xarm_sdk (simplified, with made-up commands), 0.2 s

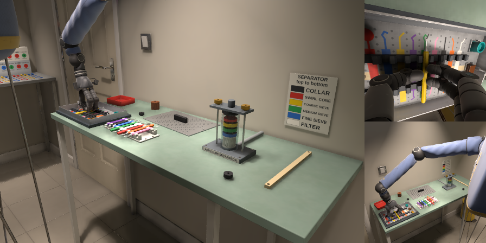R 804 -12 865, -18 -23 -96, -57 -76 30, 5, tips 0 -15 158, 15 12 160, -15 12 160. Base. Camera -481 -652 1267, 94 12 -32, 13 -99 0
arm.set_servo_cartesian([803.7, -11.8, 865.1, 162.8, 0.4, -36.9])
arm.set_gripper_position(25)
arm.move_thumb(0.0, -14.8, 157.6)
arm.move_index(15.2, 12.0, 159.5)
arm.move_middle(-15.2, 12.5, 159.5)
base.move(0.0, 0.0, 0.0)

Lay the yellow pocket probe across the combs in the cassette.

arm.set_servo_cartesian([803.8, -12.0, 866.2, 169.9, 0.3, -36.9])
arm.set_gripper_position(0)
arm.move_thumb(0.0, -11.5, 155.9)
arm.move_index(15.2, 8.9, 158.1)
arm.move_middle(-15.2, 9.4, 158.6)
base.move(0.0, -0.1, 0.0)
